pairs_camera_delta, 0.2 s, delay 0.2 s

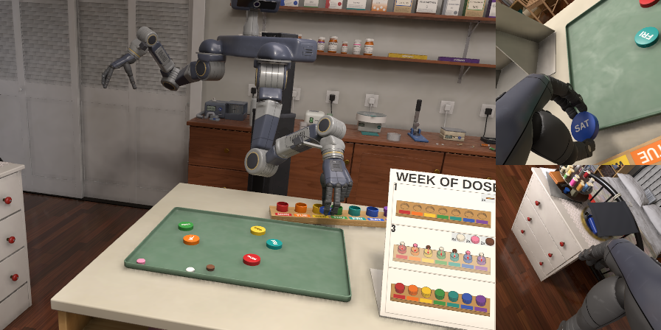R -535 -331 1735, -7 96 27, -93 3 -35, 96, tips 15 -12 123, 21 106 124, 4 106 125, -13 107 122, -28 104 102. L 225 121 1175, -7 96 27, -7 -28 96, 35, tips 15 -20 124, 24 -69 125, 6 -70 125, -10 -43 56, -22 -42 51. Base. Camera 1290, 7 -96 -27

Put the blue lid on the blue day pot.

R: position x=+0 y=+0 z=+0 thumb thumb_x=+0 thumb_y=+0 thumb_z=+0 index index_x=+0 index_y=+0 index_z=+0 ring ring_x=+0 ring_y=+0 ring_z=+0 | L: position x=+86 y=-9 z=+51 rotation rx=+0.2 ry=+0.0 rz=-0.1 grip=-15 thumb thumb_x=+1 thumb_y=-15 thumb_z=-3 index index_x=-1 index_y=+8 index_z=-2 middle middle_x=+0 middle_y=+7 middle_z=-2 ring ring_x=+0 ring_y=+1 ring_z=+0 little little_x=+0 little_y=+0 little_z=+0 | base forward=+0 left=+0 turn_left=+0.0
